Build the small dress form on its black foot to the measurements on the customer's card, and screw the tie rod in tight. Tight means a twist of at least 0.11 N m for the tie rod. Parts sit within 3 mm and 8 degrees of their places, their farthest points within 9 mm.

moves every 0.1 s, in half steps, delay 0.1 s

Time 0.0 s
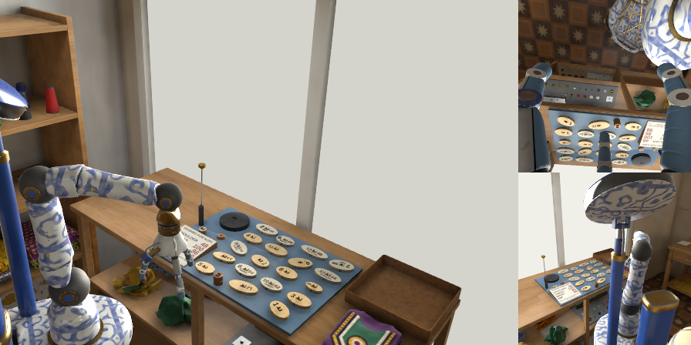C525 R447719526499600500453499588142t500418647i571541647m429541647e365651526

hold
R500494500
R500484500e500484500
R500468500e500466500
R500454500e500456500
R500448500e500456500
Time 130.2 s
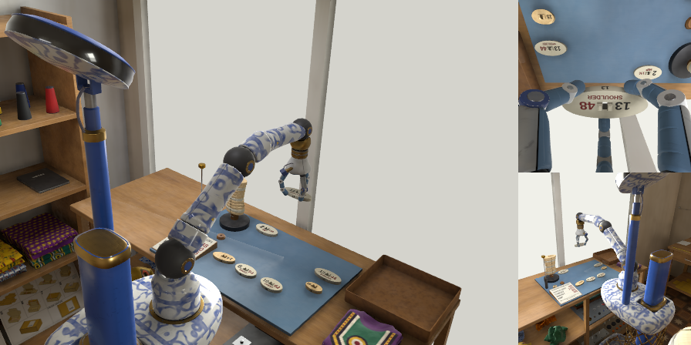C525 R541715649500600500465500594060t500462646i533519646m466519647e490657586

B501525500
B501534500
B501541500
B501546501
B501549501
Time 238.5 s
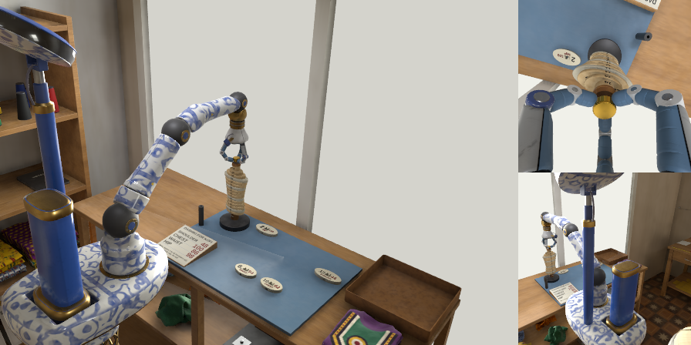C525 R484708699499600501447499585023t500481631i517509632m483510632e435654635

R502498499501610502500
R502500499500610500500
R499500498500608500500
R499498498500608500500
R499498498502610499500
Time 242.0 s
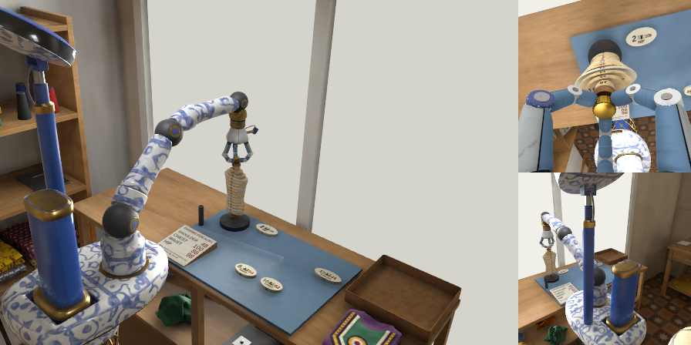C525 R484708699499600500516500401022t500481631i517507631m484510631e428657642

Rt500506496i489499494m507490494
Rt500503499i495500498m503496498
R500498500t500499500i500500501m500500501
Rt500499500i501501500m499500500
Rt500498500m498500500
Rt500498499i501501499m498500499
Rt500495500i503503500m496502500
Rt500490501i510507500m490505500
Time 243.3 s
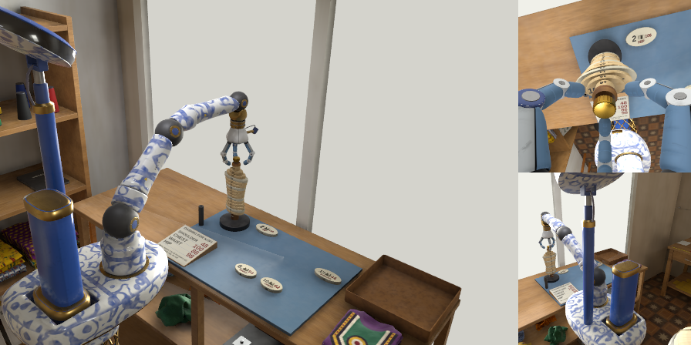C525 R484708699499600500516500401061t500462640i534519640m466520641e428657642

Rt500496502
Rt500499500
hold
Rt500501499
hold
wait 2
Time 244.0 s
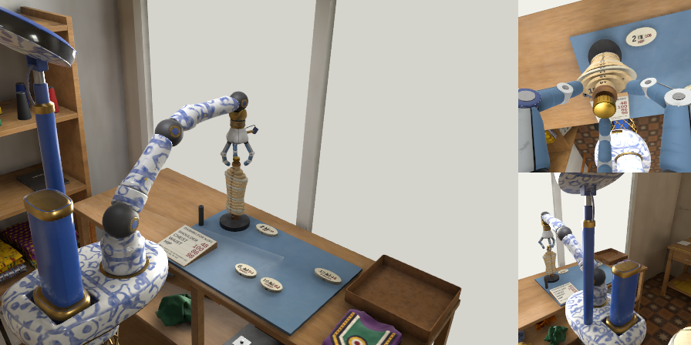C525 R484708699499600500516500401064t500460642i535520642m465520642e428657642

hold
R500498500
R500494500
R500488500
R499482498
R499468498
R499452496
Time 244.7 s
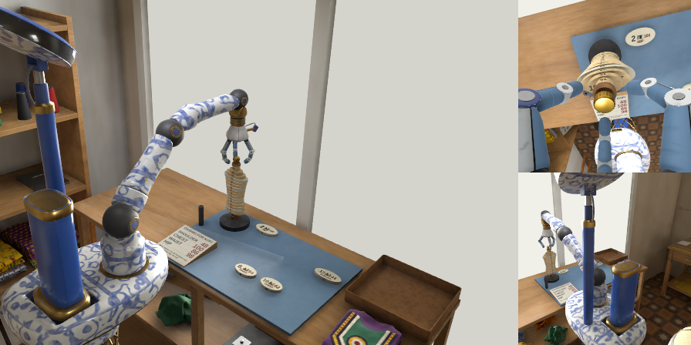C525 R484705699499600500516500401064t500460642i535520642m465520642e429657642

R490450487
R478458472
R464470456
R457482444
R455488440
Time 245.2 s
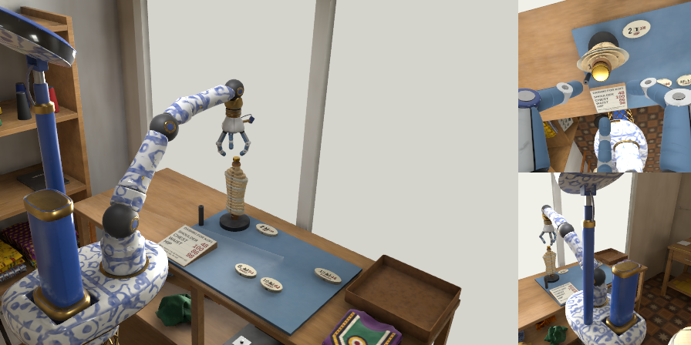C525 R479695693499600500516500401064t500460642i535520642m465520642e425651638

R459490445
R470494460
R482496475
R491498488
hold
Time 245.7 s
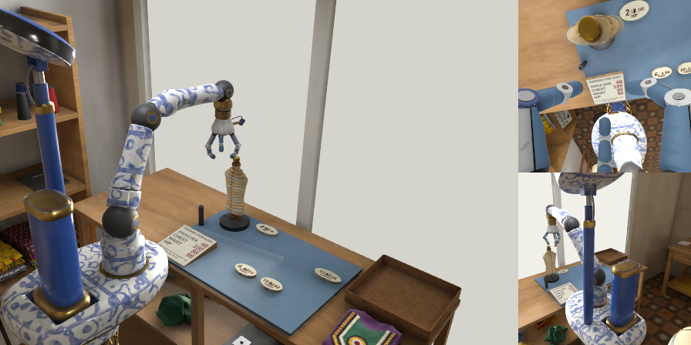C525 R471693682499600500516500401064t500460642i535520642m465520642e413638626

hold
hold
hold
hold
hold
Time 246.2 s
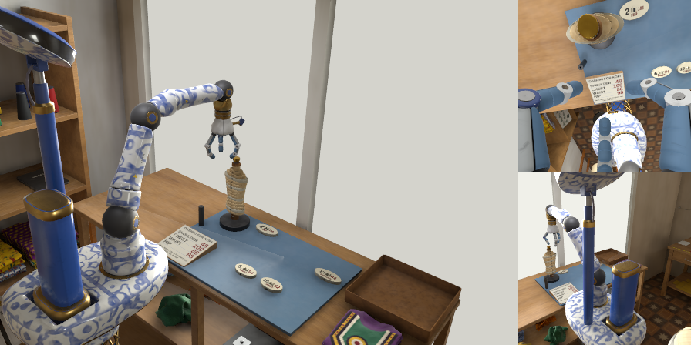C525 R471693681499600500516500401064t500460642i535520642m465520642e413638625

hold
hold
hold
hold
hold
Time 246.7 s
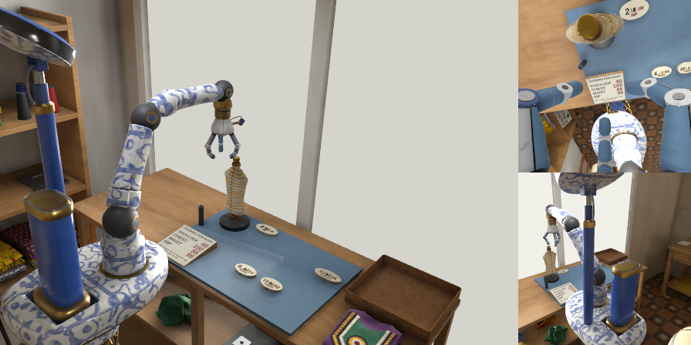C525 R471693681499600500516500401064t500460642i535520642m465520642e413638625

done
